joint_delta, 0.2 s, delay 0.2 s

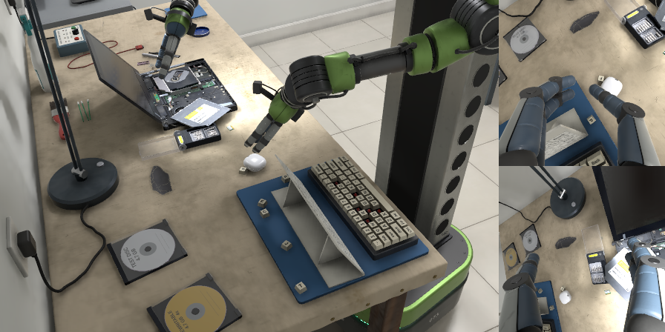R joints 39 -5 98 64 -83 68, 509 -365 222, 56 7 -83, -39 -86 -33, 126, tips 0 -75 146, 12 74 147, -12 74 147. L joints -28 -5 88 42 -71 43, 444 -64 131, 51 -34 -79, -74 -64 -20, 20, tips 0 19 145, 12 -18 147, -12 -18 146. Torso joints 773. Base. Camera 943 698 824, -41 -65 -64, -81 58 -7

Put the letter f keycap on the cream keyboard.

L468539447515574706501t500500500i500500500m500500500 B500500500
